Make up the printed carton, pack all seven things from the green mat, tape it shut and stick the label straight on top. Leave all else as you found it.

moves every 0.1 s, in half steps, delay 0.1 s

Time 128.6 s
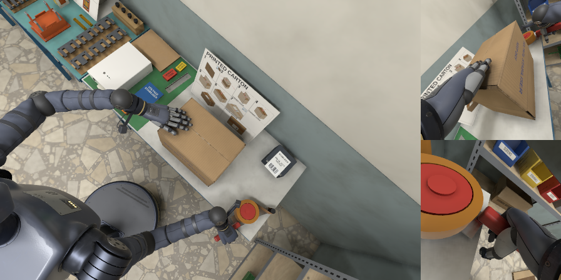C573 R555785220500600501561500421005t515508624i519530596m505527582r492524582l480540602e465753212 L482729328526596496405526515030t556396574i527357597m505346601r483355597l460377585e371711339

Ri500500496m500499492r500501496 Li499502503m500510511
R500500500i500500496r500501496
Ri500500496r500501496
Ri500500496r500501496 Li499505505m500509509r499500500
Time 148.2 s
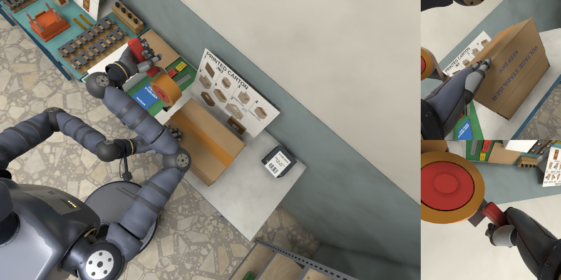C573 R481658366587480544480567571000t526562607i521541576m506536572r492530569l477542588e496681282 L476731305529595513413532462030t556396574i527356597m504346602r483355597l460377585e377723328

R578468463496506513500 L489498506
R544486480497504507500 L491500505
hold
Li500499499r500500499
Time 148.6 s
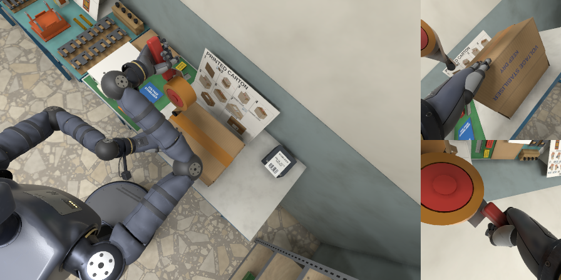C573 R496650358590488541476566572000t526562607i521541576m506536572r492531568l477542588e503678277 L476729305527595513413530462028t556396574i527358598m505348604r483356598l460377585e376722329

R494500503
R515500494498502502500 L493502505i500499499m498510509
R565500471495506511500 L483482508i500499499
R606498449490510518500 L473462512494498503500
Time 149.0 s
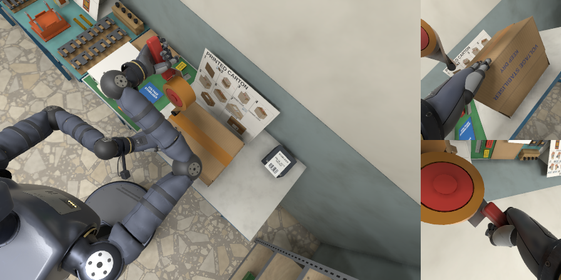C573 R498651357591489540476565572000t526562607i521541576m506536572r492531568l477542588e506679274 L474728306527595512413530462028t556396574i527357597m505349605r483356597l460377585e376721330

R623496440490510518500 L472456516490496499500m498507506
R621496440490510518500 L479458521483492492500m500494494
R619498441491512520500 L489472526471484484500m501491492e472510502
R617498441493512519500 L498486529460478477500m501491492
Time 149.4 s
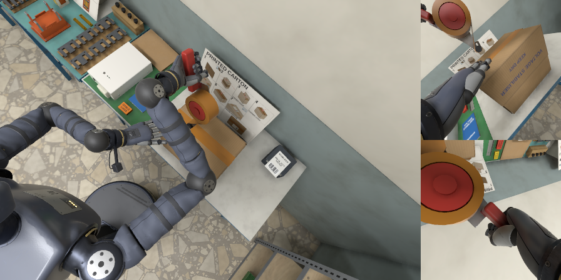C573 R525651344594504533473566570000t526562607i521541576m506536572r492531568l477542588e518680261 L469720310531595504416529454026t556396574i527356597m503354609r483356597l460377585e371721332

R617496441494512517500 L504496532454476474500m501495495
R619496439494514517500 L508500531454474472500
R618496435496514517500 L510502529451472471500
R614494433500514514500 L510504529451472471500
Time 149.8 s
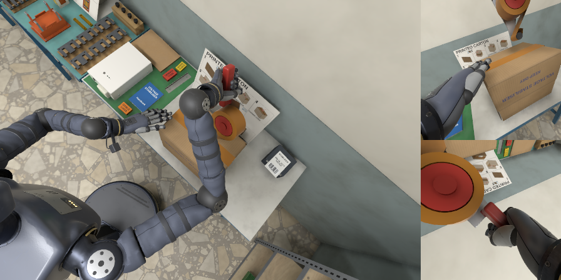C573 R548651333596516525471565571000t526562607i521541576m506536572r492531568l477542588e524679252 L471718315547586483430525433030t556396574i527356597m504347603r483356597l460377585e366728327

R614494431502516514500 L510504529451474471500
R611494430502516514500 L510506529453474470500
R605498429504516512500 L510506527453472470500
R595504426508520513500 L510506525452472472500e495532450
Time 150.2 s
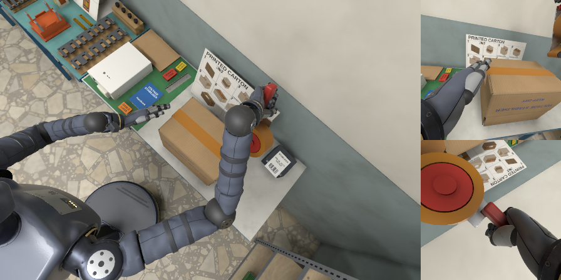C573 R577651315596526513473559576000t526562607i521541576m506536572r492531568l477542588e530677239 L475719322572560465452507412030t556396574i527356597m504347602r483356597l460377585e362740313

R582512420512524514500 L510506525452474472500e489520467
R565522416516528516500 L510508525455474470500e488516475
R546536411521532517500 L511514519462476473500e487514480
R529544403527536516500 L512522510470482476500e488512475
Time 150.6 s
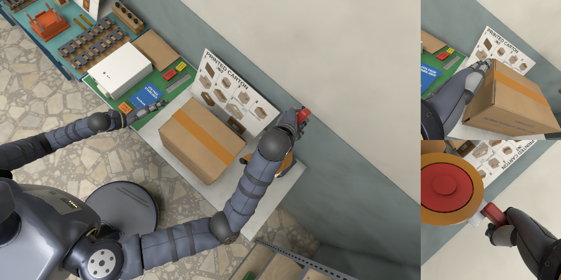C573 R594656297593536499483547586000t526562607i521541576m506536572r492531568l477542588e532681227 L478719327589529466470483406030t556396574i527356597m504347602r483356597l460377585e359744307

R514552397531540518500 L512534500481488478500e492518461
R503560393533542522500 L513544494494492483500e495524450
R497562393533544522500e490532384 L512550488504496485500e495522450
R496558402533542520500e483500367 L510552486509498489500e494516456
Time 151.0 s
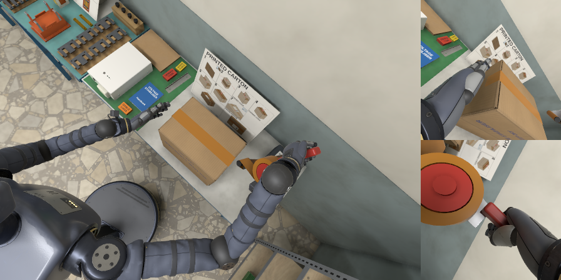C573 R597667277586548484503527596000t526562607i521541576m506536572r492531568l477542588e532689210 L481725328595513470474476407030t556396574i527356597m504347602r483356597l460377585e358747301

R495544424525532517500e481472381 L507538489507498493500
R494530446518524514500e481462408 L503520493505500495500
R494526458516520512500 L502512498
R495524464514518510500 L500512500502500498500
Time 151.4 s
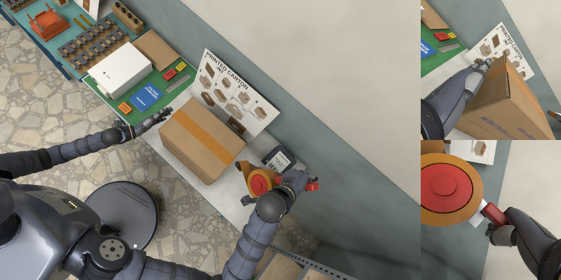C573 R596678259576560475525509596000t526562607i521541576m506536572r492531568l477542588e528684185 L483733325595508471473483405030t556396574i527356597m504347602r483356597l460377585e357750294

R497524462514516510500 L502512498
R495538438522526513500 L502508498502500500500
R493558410531538518500
R489574405535548521500
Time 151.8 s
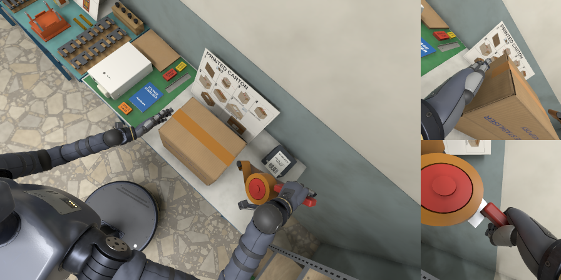C573 R595687246565570472543496590000t526562607i521541576m506536572r492531568l477542588e522700180 L484736325596508471473484405030t556396574i527356597m504347602r483356597l460377585e357750293

R480578418534552524500
R470584442532552524500
R462592461530552524500
R453600480528554526500
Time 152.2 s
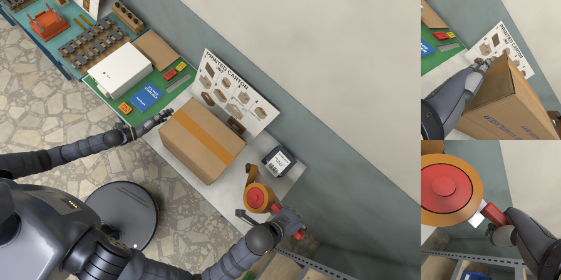C573 R589707230542586471574486565000t526562607i521541576m506536572r492531568l477542588e511720182 L484736325595508471473484405030t556396574i527356597m504347602r483356597l460377585e357750293

R447604497528556526500
R444606506526556527500
R443604508526554527500
R444602504526552527500
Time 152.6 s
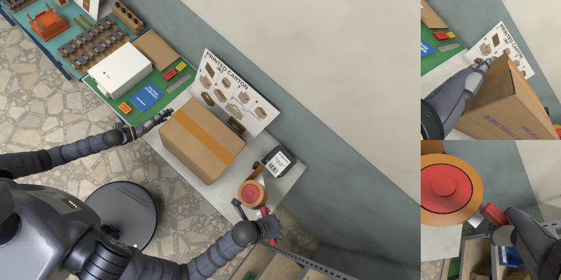C573 R578728228517596476594491532000t526562607i521541576m506536572r492531568l477542588e502731186 L484736325595508471473484405030t556396574i527356597m504347602r483356597l460377585e357750293

R449598495528552526500
R454592488528550526500
R455588482526550525500
R457586480526548525500
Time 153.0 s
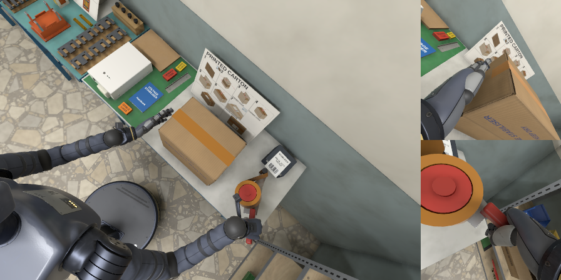C573 R566751228491599494599509492000t526562607i521541576m506536572r492531568l477542588e489742194 L484736325595508471473484405030t556396574i527356597m504347602r483356597l460377585e357750292

R458584476526548525500e443528522
R462578477525544521500e446524518
R469572478521536517500
R475560483516526512500
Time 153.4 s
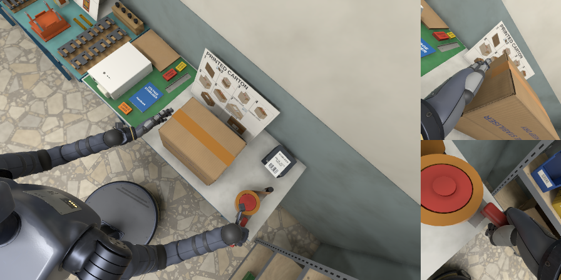C573 R557770224475595518587530461000t526562607i521541576m506536572r492531568l477542588e477749200 L484736325595508471473484405030t556396574i527356597m504347602r483356597l460377585e357750292

R482550490511518507500
R491540493507512503500
R495532497
R500522500
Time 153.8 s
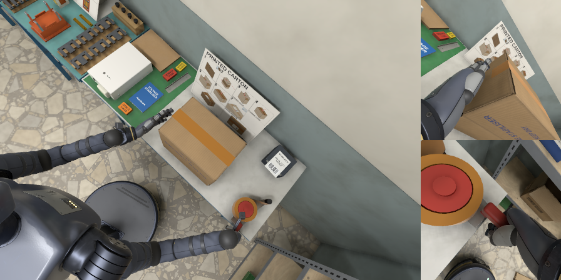C573 R553783222471591530577540451000t526562607i521541576m506536572r492531568l477542588e471751203 L484736325596508471473484405030t556396574i527356597m504347602r483356597l460377585e357750293

R500516500e490500485
R498510500e494500483
Re497500490
hold
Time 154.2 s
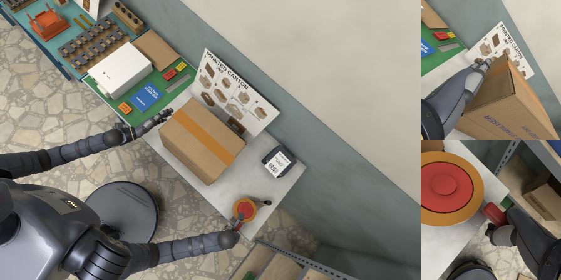C573 R553786222473591531578540451000t526562607i521541576m506536572r492531569l477542588e470751201 L483736325596508471473484405030t556396574i527356597m504347602r483356597l460377585e357750293

hold
Rt503509494i500497502m500499504r500499504l502498500
Rt501479510i500500504m500502508r500502508l498503504
Rt502479508i501503507m500502508r499502509l496506506
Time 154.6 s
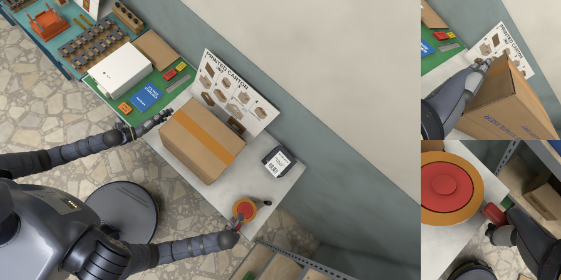C573 R553786222473591531578540451000t526561608i521541577m506535574r492530571l477542588e470751200 L483736325596508471473484405030t556396574i527356597m504347602r483356597l460377585e357750293

Rt500475509i501503507m500503508r498503509l496506506
Rt499473506i500504507m500503508r498503509l497507505
Rt500468507i500505507m499504508r498504509l498507504
Rt500469504i500505507m499504508r498505509l498506504
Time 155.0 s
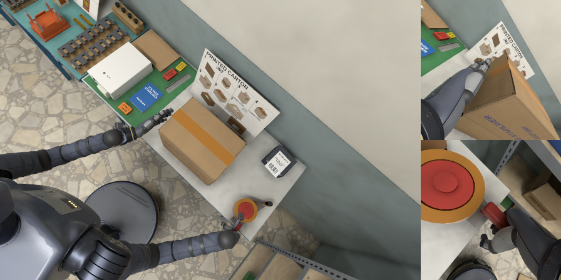C573 R553786222472591531577540451004t527523621i522545587m505539586r489534584l471551597e470751201 L483736325596508471473484405030t556396574i527356597m504347602r483356597l460377585e357750292

Rt500480502i500506507m499505508r499505509
R500504500502500500500i499506506m500506508r500506508l499502502
Rt500495501i500507507m500506508r501507508l499502502
Rt501496501i500507506m500507508r501507508l499502502
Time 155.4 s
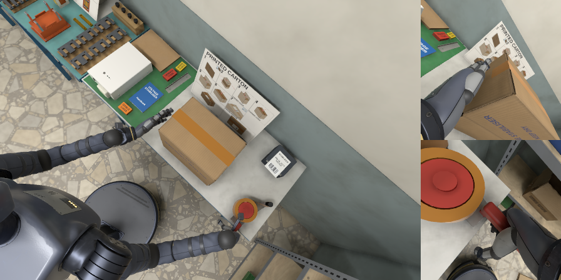C573 R552787222472591531578541452032t527502623i521553596m505546597r489541596l470555600e470751201 L483736325596508471473484405030t556396574i527356597m504347602r483356597l460377585e357750293

Ri500506505m500507507r500508507l499502502
R500496500498500498500t490487499i499509514m499521520r499524519l500514508
R502480500491506493500t488489498i499517525m499521523r498529521l503521508
R506462497484514488500t490505500i499516521m499523517r498531515l504525505
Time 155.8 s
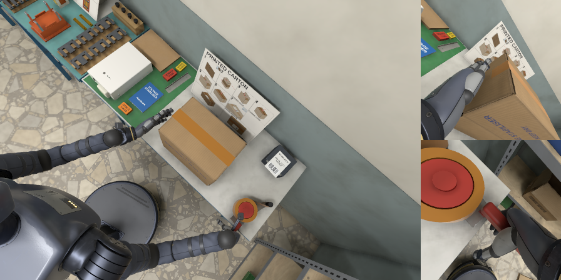C573 R553786222473592530578539450053t522493624i521562609m504561614r489558612l468565607e470751201 L483736325596508471473484405030t556396574i527356597m504347602r483356597l460377585e357750293

R510440497473522482500t497529504i500503509m500509506
R512424498467526478500t498500501i501509502m500511502
R512412498467528478500t499499499
R512406498469524480500t499498497
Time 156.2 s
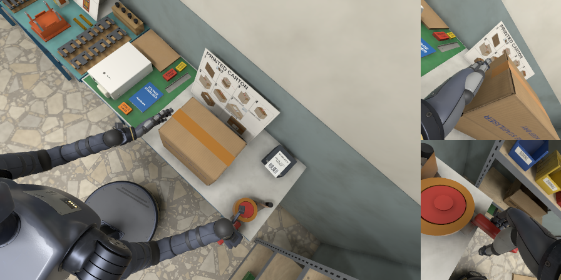C573 R555772221490599513571516432060t515503627i521577625m504579625r487582622l472585609e471751203 L483736325596508471473484405030t556396574i527356597m504347602r483356597l460377585e357750292

R510394499480516487500i500503500
R504388499489508493500t500508499e547486548
R502404500t500507500i500496499m500497499e532490580
R500430500t501518499i499490499m500494499e521490588
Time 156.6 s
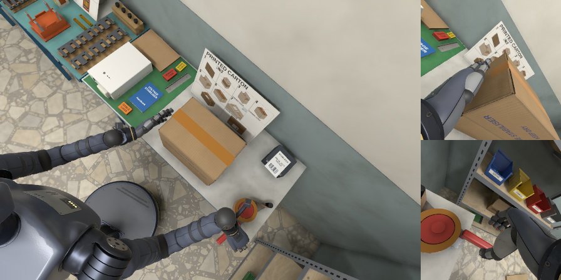C573 R557749220501600500564500423060t515508624i521582625m504583626r487583622l472585609e481748209 L484736325596508471473484405030t556396574i527356597m504347602r483356597l460377585e357750292

R498462500t500502500i500501500m500501500e510494555
Rm500503500
hold
Rm500501500
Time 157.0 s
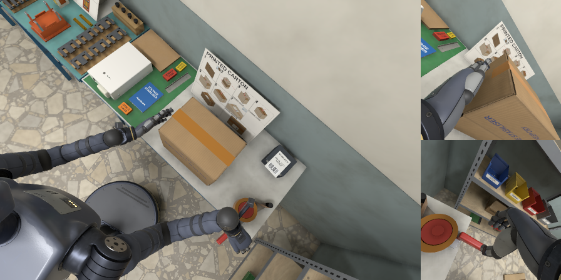C573 R557742220500600500564500424055t515512624i521582625m504582625r487583622l472585609e484747221 L483736325596508471473484405030t556396574i527356597m504347602r483356597l460377585e357750293

hold
hold
R498500502
hold
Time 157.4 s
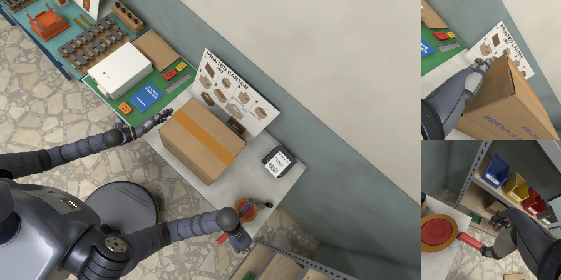C573 R557742220500600500565500424056t515511624i521582625m504583625r487583622l472585609e484747221 L483736325596508471473484405030t556396574i527356597m504347602r483356597l460377585e357750293

hold
hold
Rt505502501i500504500
Rt529516499i501516499m500512502r500505500
Rt550540487i503536491m500537499r499515500l497507498
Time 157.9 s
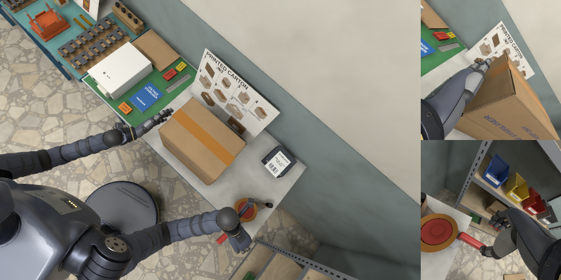C573 R557742220500600500565500424057t525515625i521588625m504585626r487584622l472585609e483747221 L483736325596508471473484405030t556396574i527356597m504347602r483356597l460377585e357750293

Rt548561469i504546481m500557486r497538494l493519492 L500500500
Rt520569456i504541476m501550480r496551480l491527485
Rt490556461i503522483r496542477l492525483
Rt484531478i501510490m500511491l494519483
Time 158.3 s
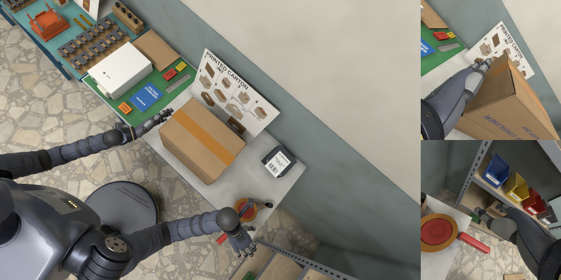C573 R557742220500600500565500424037t569591582i526639602m504646609r483637606l463612595e483747221 L484736325596508471473484405030t556396574i527356597m504347602r483356597l460377585e357750293

Rt490512492i501505495m500507493r499508492l497510491
Rt494504498m500505494l499505495
R495498509508496499500t496502501
R489496524520490497500t497501500
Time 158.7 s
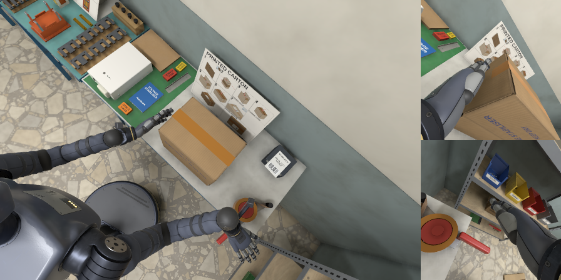C573 R557742220500600501565500424030t557603574i527644597m504653603r482644598l460622586e483747221 L484736325596508471473484405030t556396574i527356597m504347602r483356597l460377585e357750293

R482496543534480495500 L500500502
R476494560550472493500t500500499
R472492571557468490500t499501500 L500500502
R470494575559466490500t498501500 L503500504
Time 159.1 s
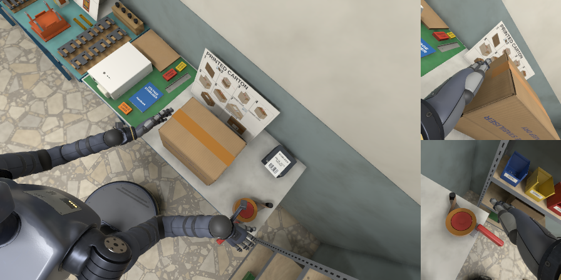C573 R552741234502593536579521442030t556604574i527644597m504653602r482645598l461623585e476748230 L484736326596508471473484405030t556396574i527356597m504347602r483356597l460377585e357750293

R472496575559466492500
R474496574559466492500t501500500e457504524 L502498502
R474496576559466490500t501500500e454512488 L502498502
R474498576561466489500e453518466 L502500502
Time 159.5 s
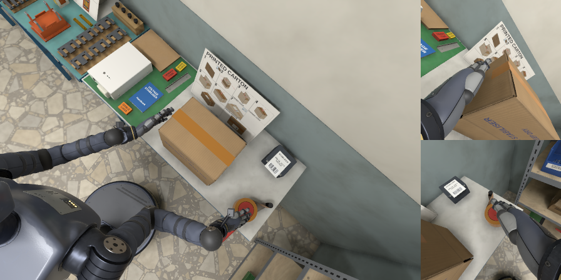C573 R546739252493569572592532478030t556604574i527644597m504653602r482645598l461623585e466749235 L484736326596508471473484405030t556396574i527356597m504347602r483356597l460377585e358750293

R472500577561466491500e453518456
R473500579559466492500e457516454 L502500502
R475500578559466492500t501500500e465510452
R477500578557466492500e477508453
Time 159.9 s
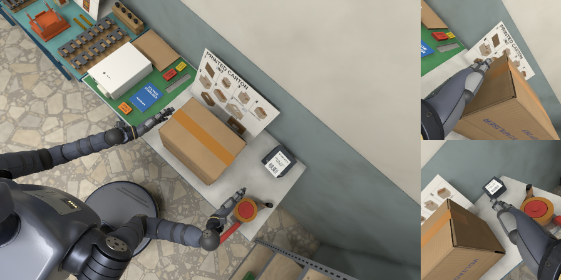C573 R540737268477537590595528513029t556604574i527644597m504653602r482645598l461623585e459752228 L485736326596508471473484405030t556396574i527356597m504347602r483356597l460377585e358750294

R481502565550472495500t501499500e490506459 L500500502
R486504544534482497500t497501500e497504468
R491502525518490497500e499502480 L500500502
Rt495502500e501500492
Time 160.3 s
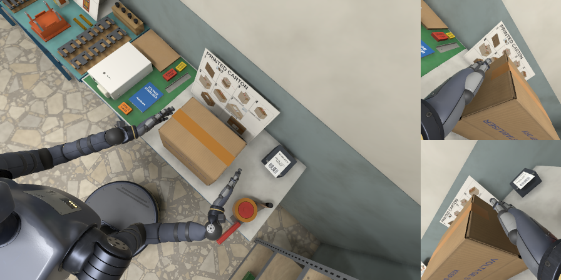C573 R536736280461509592591516537030t556604574i527644597m504653602r482645598l461623585e456753220 L485736327595508471473484405030t556396574i527356597m504347602r483356597l460377585e358750294

R498502502t501500500 L500500500500502498500
hold
L500500500500500500500
Rt499500500
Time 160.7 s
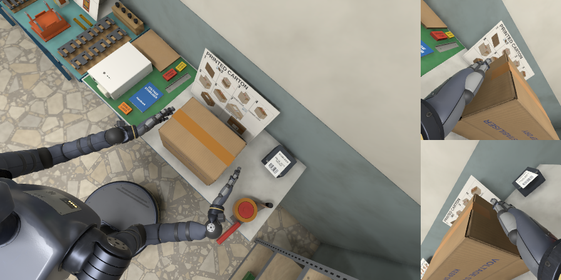C573 R536736281461508592591515538029t556604574i527644597m504653602r482645598l461623585e456753219 L485736327595507471472484405030t556396574i527356597m504347602r483356597l460377585e358749295

R498500502t501499500 L502500498
R489500510t501500500e492502487 L510500488
R480498517t501500500e488502473 L519500479
R475498520e485502468 L523500475
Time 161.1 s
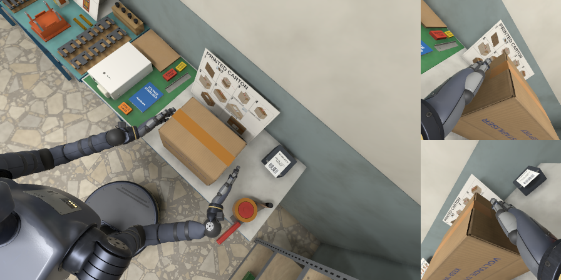C573 R533736283461508592591516538030t556604574i527644597m504653602r482645598l461623585e455754216 L487736325595507471472484405030t556396574i527356597m504347602r483356597l460377585e361750292

R475500520502500500500e486502470 L525498474
R478500517t501499500e489500477 L521498479
R482500515e492500483 L518500485
R486498514t499500500e496500486 L514498488
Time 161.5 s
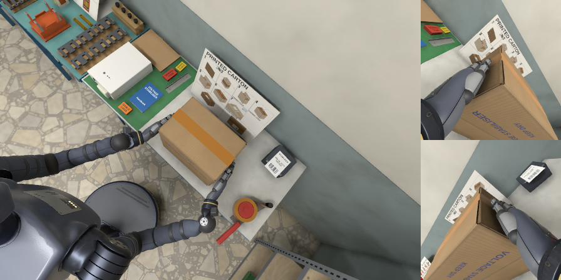C573 R529736287461507592591515538030t556604574i527644597m504653602r482645598l461623585e452754211 L491736320595507471472484405030t556396574i527356597m504346602r483356597l460377585e364751289

R488494512498500502500i500499501m500499502e500498484 L511494490498500502500i500500499r499499500
R485478510495498507500t501500500i500499501m500499502e512498474 L509476491495500505500r499499500
R485460510491498509500e531496465 L505458493489502508500i500502502r499501502
R486450512486496512500t499500501m500498503e549494463 L503448495485504510500m500503503
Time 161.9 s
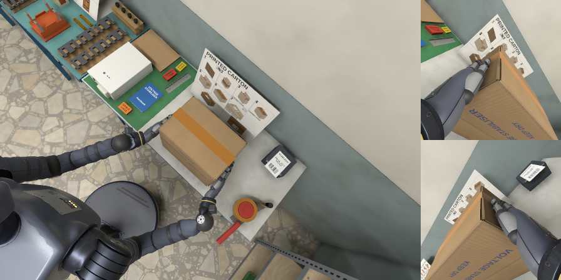C573 R527732288462509592591520536031t557604573i527645595m504655600r482646596l460623585e455753205 L492732320596510472475479405031t555395574i527355594m504345600r482353595l460377584e368750288

R486446514482496515500i500498502r501498503l500499501e566490464 L505444495484506514500m500503504e524478557
R488448516479498521500m500497504e586482464 L508446497476506519500m500504504e528464585
R490452518473498526500t499499502m501495505e600476480 L510450501471506524500t501501502i499502503m500504505r500502502e534450598
R493454521470496529500i500497503m501495505 L512452502468506529500i499503504l501501501e543436601
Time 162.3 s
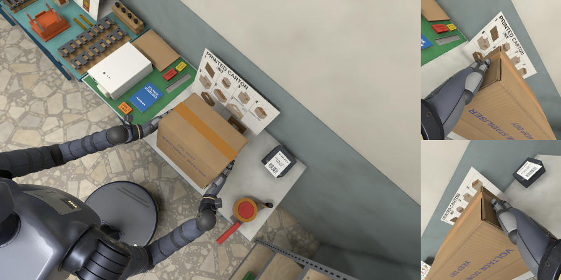C573 R527722289461517591588537531031t556604574i527645595m504655600r482646596l460623585e467751198 L492722322594517470478463410031t555395574i527355595m504345600r482353595l460376584e371746298

R495458523466496533500m501496504 L514456502466506531500m500505505r501503503l501502502e547424600
R497466523464496533500i500497503 L517466504464506531500t500501501i500504504m501505505r501504504e547418590
R499474522464496533500t499500502 L519472503462508532500t501501501m501505506r501504505e545414578
R501480522465494535500e596444537 L520478501462508532500i500503504e544412567
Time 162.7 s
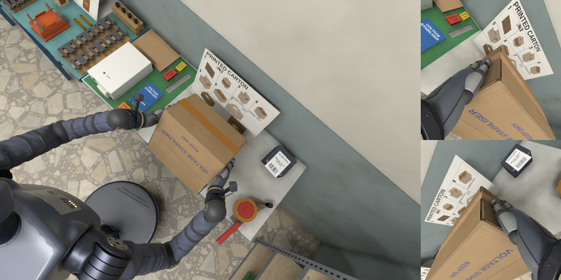C573 R528715292456530585576563517031t556604574i527644595m504655600r482646596l460623585e490744202 L493715325588530464490437423030t555396574i527356596m504346600r482354596l460377585e380732318

R501488522465494535500i500497504m501496504e594432519 L520486501462506532500t501501501i500503504m500505506e547422544
R503500522467494535500t500499501e586426506 L520496501462504532500r500504505l500502502e551440519
R505510522467496535500t499500501m501495505r501497503l500499502e573426504 L522504501460506530500r500504505e553450505
R505520522467496535500i500496504e562430509 L524518501460506530500m500505506l500502503e548446507
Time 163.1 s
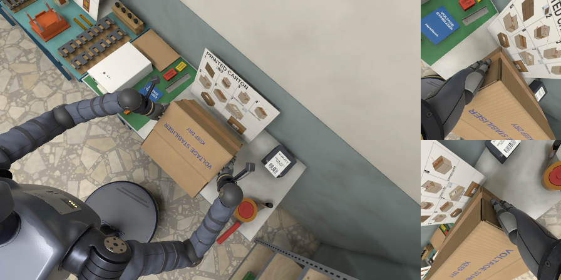C573 R530714295447540575557582497031t556604574i527644596m504654600r482646596l460623585e510730206 L496715328579541454509418443030t555396575i527356596m505346601r482354597l460377585e389716329

R505530523467496535500i500496504m501495506r501496503e551438517 L524528501460504530500i499503503m500506506r500505505l500502503e542440510
R503540524469496535500t499499502r501496504e538448523 L522536501461504528500m500505505l500502502e539442507
R503546522472496532500t500499502i500496505l500496504e526460525 L522542501465504523500i499503504e538446501
R501548518480498527500t499499501i500496505r501496505l500499500e516474524 L520544499470502518500m500506506r500504504e537458493
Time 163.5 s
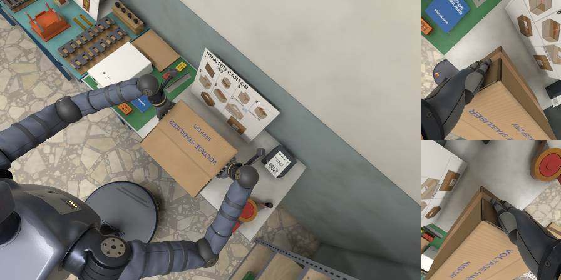C573 R533723298436545562534589471030t556604575i527644596m504654601r482645597l460622586e523713210 L499724331567545440532411468030t555396575i527356596m505346601r482355597l460378585e399700331

R496548517485498522500t499500501r501495505e509484519 L518544495476500514500e535470487
R494548513490500518500m501495505r501496505e506490513 L515544490481500509500t501501500i499503503l500502502e528482486
R491548511494500513500t499500501i500496504e503494506 L513542490486500504500m500506506e522490485
R491542511497500510500e503496504 L511540490488500502500t501500500r500504505l500501502e518494485
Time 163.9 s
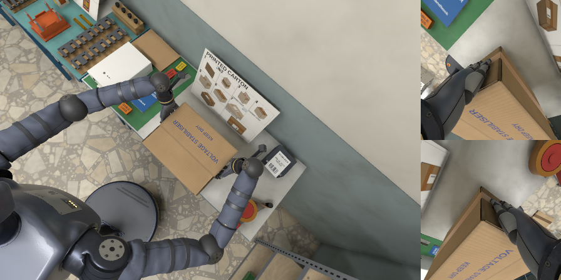C573 R534734299431544557524589460030t556604575i527643597m505653602r483645598l460622585e525709212 L500735332562545435542412478030t555397575i527356597m505346601r482355597l460378585e405695329

R491534511499500508500t499500501r501497504l500501500e499502506 L511532490490500499500t503501500m500506507e518494487
R491520509501500508500m500495505r501497503 L510516488492500497500i499504503m500507507e509500491
Lt500500501m500507507r500505505l500501501
Rt499500500m500495506r500498502l500500499 Lm500506507r500504504
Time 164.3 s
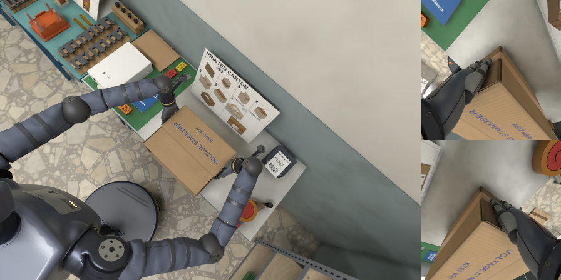C573 R535740299430544556521588458030t556604575i527643597m505653602r483645598l460623585e525709213 L500740332560544434544412481030t557397575i527357596m504347602r482355598l460378586e407694327

Ri500497504r500497503l500501498 Li499505504m500507508r500504504
L510496488t500500499i500504504m500506507
R491498507i499497504m499495505l500501499 L509496491t499500500i500503503
R496498503i499498503 L503496495t499499500i500503504
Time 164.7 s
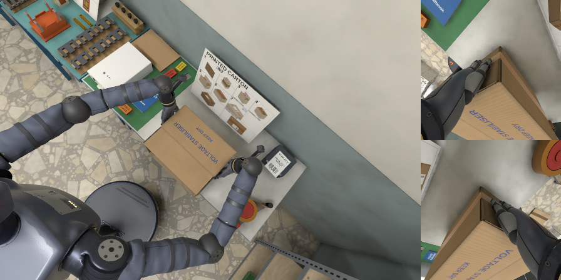C573 R535740299430544556522588458029t555604575i528643597m505653602r483645598l460623586e525709213 L500740332560545434544412481030t556397574i526357596m504347602r482355597l460378586e407694327

R503498495505500503500t499500500i499497503r499497503 L496496501i500504505e486502512
R509496489506500501500t499501500i499495505l499502497 L489498506499498494500i500503504l500500499e475504520
R510498484510500497500t501500500m500497504 L483500510505498489500t501500500i500503504l500499499e460512530
R504504483520500485500i499500499r500501499 L480506503516500482500t500500499i500498499m500504504r500498498
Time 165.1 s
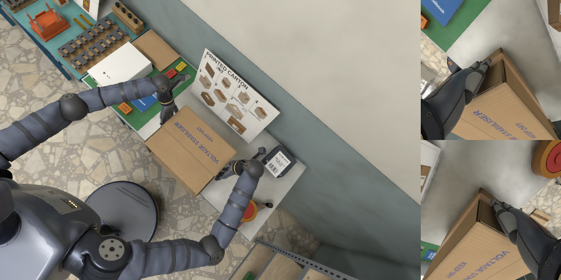C573 R537740297430543557523589461025t555604575i526639602m504649606r482642600l460624584e525709210 L498739334562543435540411480025t556396574i526361601m504352607r482359601l460378586e402694331

R495510480531500473500i500504496m500503497r500503497 L479510495526500472500t499500500i500496496m500498498r500497497
R487514480538500466500i500504495m500504496 L480512487537500464500t499500500m500495494r500497497
R483516478543500462500i501503497m500503496 L481516480543500460500t498499500m500494494
R481516480545500459500 L481518476542500458500r500499499
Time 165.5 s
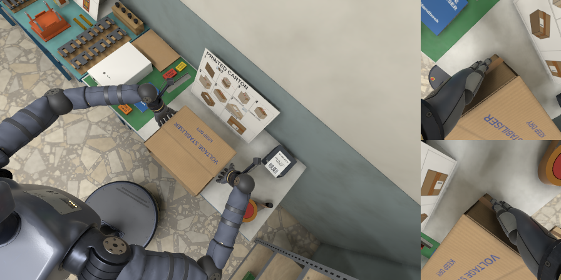C573 R535743293440541568545588486029t556604575i526643597m504653603r482644598l460624585e521709189 L494743332573542446518412456029t556396574i527357597m504348603r482356598l460377585e383704338

R481518482545502459500m500500499 L481518478542500458500t501500500e425554498
R481520482545502459500m500499500 L483518480544500457500t501500500
R483520482545500459500m500499500 L483518482544500457500
R483520480545500459500m500504495 L483518482545500459500
